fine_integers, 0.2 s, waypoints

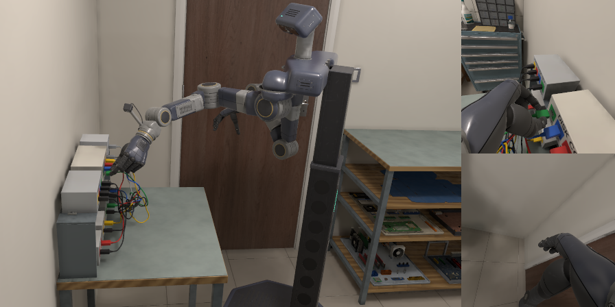R 389 -280 134, 0 0 -100, 100 0 0, 96, tips 15 -12 123, 21 106 124, 4 106 125, -13 107 122, -28 104 102. L 505 553 222, 58 34 -74, 51 -86 0, 4, tips 15 -35 124, 15 -62 125, 6 -45 62, -10 -43 56, -22 -42 51. Base. Camera -224 1760 834, 26 -90 -36, -95 -30 8
38925,-27951,13366,-22209,-22214,-46,9600,1494,-1203,12306,2111,10566,12423,395,10634,12532,-1254,10670,12162,-2815,10437,10222,50520,55347,22173,-26720,-7300,-10236,407,1546,-3474,12421,1530,-6220,12524,647,-4543,6240,-1043,-4334,5568,-2221,-4159,5068,0,0,0

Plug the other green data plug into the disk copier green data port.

38987,-27920,13349,-22203,-22209,-42,9600,1492,-1200,12307,2112,10562,12425,393,10631,12533,-1256,10666,12164,-2816,10434,10224,50850,55362,22032,-26682,-7377,-10250,78,1746,-4674,12121,1730,-4920,12124,639,-4453,6332,-970,-4270,5622,-2185,-4157,5060,9,1,-3
